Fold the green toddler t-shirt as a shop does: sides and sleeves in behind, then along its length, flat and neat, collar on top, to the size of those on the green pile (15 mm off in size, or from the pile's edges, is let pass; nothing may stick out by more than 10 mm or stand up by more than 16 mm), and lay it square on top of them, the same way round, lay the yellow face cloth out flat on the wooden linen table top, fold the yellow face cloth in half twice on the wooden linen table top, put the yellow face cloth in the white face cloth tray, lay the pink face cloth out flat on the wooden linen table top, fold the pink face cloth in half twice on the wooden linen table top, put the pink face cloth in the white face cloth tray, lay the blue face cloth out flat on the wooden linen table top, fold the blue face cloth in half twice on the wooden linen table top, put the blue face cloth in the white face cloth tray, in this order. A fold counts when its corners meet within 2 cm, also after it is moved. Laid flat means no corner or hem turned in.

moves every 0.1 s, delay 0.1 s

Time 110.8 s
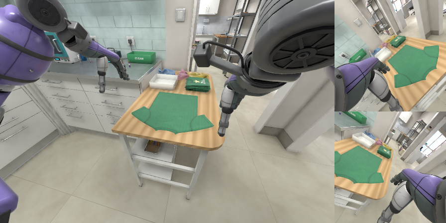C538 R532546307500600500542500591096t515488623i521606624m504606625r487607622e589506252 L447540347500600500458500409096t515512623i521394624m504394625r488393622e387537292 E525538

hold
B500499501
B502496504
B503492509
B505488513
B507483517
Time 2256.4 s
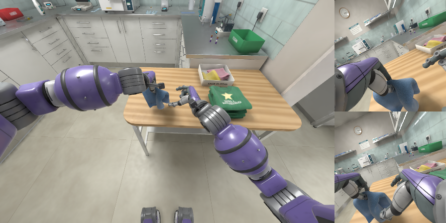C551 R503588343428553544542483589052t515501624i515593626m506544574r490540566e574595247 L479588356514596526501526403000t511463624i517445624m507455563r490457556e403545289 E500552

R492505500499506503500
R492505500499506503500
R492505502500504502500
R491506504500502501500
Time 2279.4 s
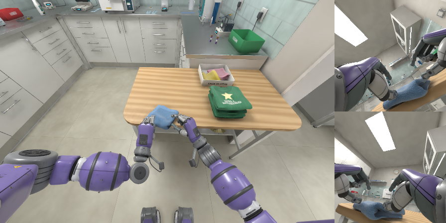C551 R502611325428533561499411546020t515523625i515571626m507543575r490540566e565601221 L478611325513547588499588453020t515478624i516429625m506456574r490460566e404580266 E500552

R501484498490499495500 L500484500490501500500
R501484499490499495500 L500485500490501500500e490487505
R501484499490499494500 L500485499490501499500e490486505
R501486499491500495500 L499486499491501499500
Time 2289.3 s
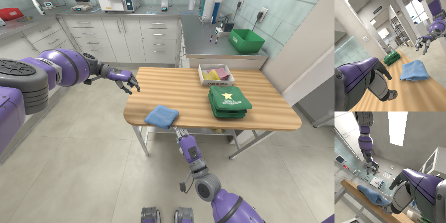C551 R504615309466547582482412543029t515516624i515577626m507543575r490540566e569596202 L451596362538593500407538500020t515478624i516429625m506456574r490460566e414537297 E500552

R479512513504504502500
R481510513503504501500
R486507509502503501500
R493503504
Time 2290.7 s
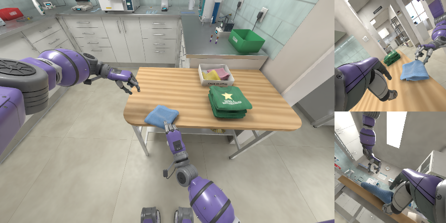C551 R493621322471540587487408538030t515516624i515578626m507543575r490540566e554603215 L451596362538593500407538500020t515478624i516429625m506456574r490460566e414537297 E500552

R497500510
R497500509
R498501505
R499500502
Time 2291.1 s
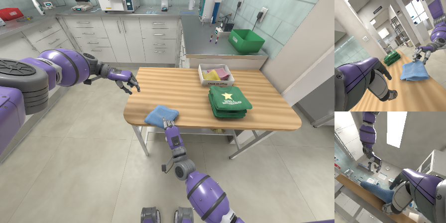C551 R491621327471540587487409538030t515516624i515578626m507543575r490540566e551604219 L451596362538593500407538500020t515478624i516429625m506456574r490460566e414537297 E500552

hold
Rt500503500i500496500m500500499
Rt500508499i500492499m500500498r500500499
Rt500501500i500498500m499500500r500500501
Rt500506499i500494499m499500500r500501500
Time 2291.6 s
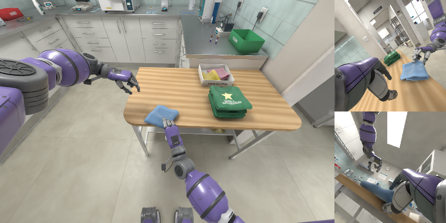C551 R491621327471540587487409538023t515520624i515573625m507543573r490540565e551604219 L451596362538593500407538500020t515478624i516429625m506456574r490460566e414537297 E500552

Rt501511498i501489498m500500498r500501498
R501500499t501518497i502483496m500500497r500500497
Rt501515497i502486496m500500497r500500497
Rt501511497i501490497m500500497r500500497
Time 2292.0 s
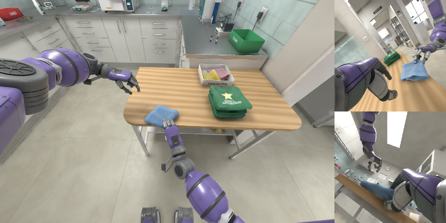C551 R491621327471540587487409538008t516530623i516563624m506543572r490541564e551604219 L451596362538593500407538500020t515478624i516429625m506456574r490460566e414537297 E500552

Rt500506499i500494499m500500497r500500497
Rt500508498i500492498m500500497r500500497
Ri501491498m500500497r500501497
Rt501510497i502489497m500500497
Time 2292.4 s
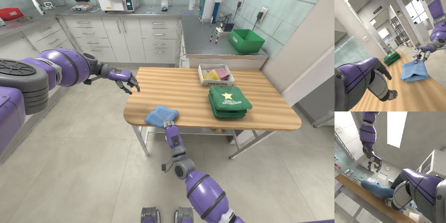C551 R491621327471540587487409538003t515534622i516560623m506543568r490541560e552604219 L451596362538593500407538500020t515478624i516429625m506456574r490460566e414537297 E500552

Rt501511497i502489497m500500497r500501497
Ri502488496
R500500499t501512497m500501498r500501498
hold
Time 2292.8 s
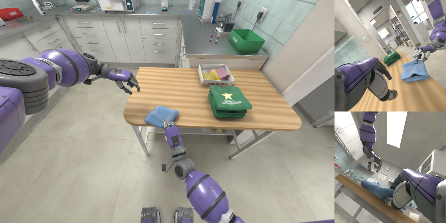C551 R491621327471540587487409538002t516534623i516560624m506543564r490542557e552604219 L451596362538593500407538500020t515478624i516429625m506456574r490460566e414537297 E500552

Rm500501499
Rt501512496i502487496
R500499500
hold
Rt501513496i502486495
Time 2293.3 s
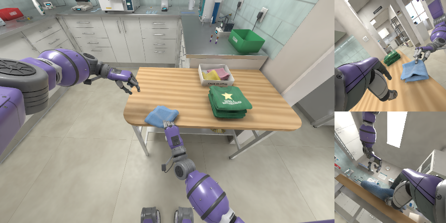C551 R491621326471540587487409538002t516535623i517560624m506545563r490543556e552604218 L451596362538593500407538500020t515478624i516429625m506456574r490460566e414537297 E500552

hold
Ri501486495
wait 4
Re506499504
Re514499511
Re520498516
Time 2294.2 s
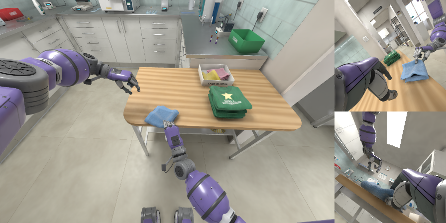C551 R491621326471540587487409538002t515535623i516559624m506545563r490543556e552604219 L451596362538593500407538500020t515478624i516429625m506456574r490460566e414537297 E500552

Re521497519
Re521495521
Re521494524
Re521493526
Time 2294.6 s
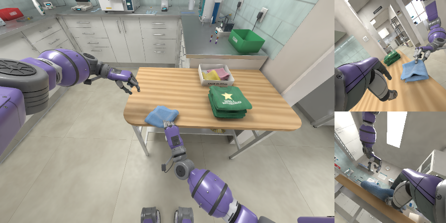C551 R491621326471540587487408538002t515535623i516559624m506545563r490543556e560603226 L451596362538593500407538500020t515478624i516429625m506456574r490460566e414537297 E500552

R500500500e517494523
R500498500e510496513
R500496500499500500500
R500495500
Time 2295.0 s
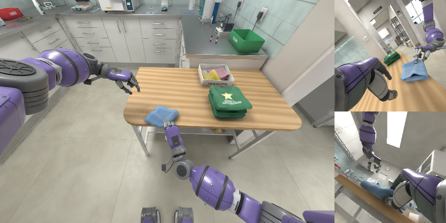C551 R491620326471540587487409538002t515535623i516559624m506545563r490543556e567600235 L451596362538593500407538500020t515478624i516429625m506456574r490460566e414537297 E500552

R500494500
R500494501499500500500
R500493501
R499492501
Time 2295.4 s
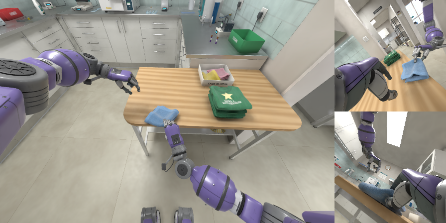C551 R491618327471542586487409540002t515535623i516559624m506545563r490543556e567600234 L451596362538593500407538500020t515478624i516429625m506456574r490460566e414537297 E500552

R500492502499500500500
R500491503
R500491503499500500500
R499491503498500499500
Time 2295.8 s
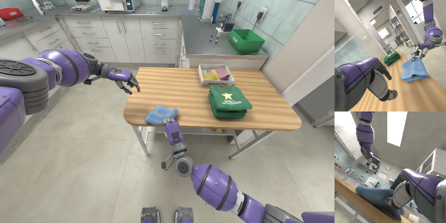C551 R491615327471543586487410541002t515535623i516559624m506545563r490543556e568600233 L451596362538593500407538500020t515478624i516429625m506456574r490460566e414537297 E500552

R499490503498500499500
R499489504497500499500
R499489506497500499500
R498488507496500499500
